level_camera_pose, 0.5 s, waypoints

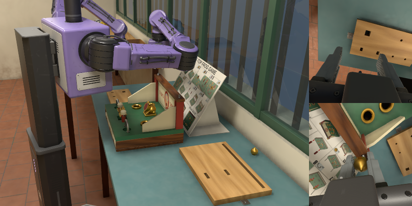R 23 403 1424, 0 100 -1, -100 0 8, 26. L -189 482 1711, 0 100 0, 32 0 -95, 69. Base. Camera 653, 0 38 92, 100 0 0
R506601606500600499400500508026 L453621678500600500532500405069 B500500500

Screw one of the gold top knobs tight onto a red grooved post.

R505605607500600500400500507000 L453620677
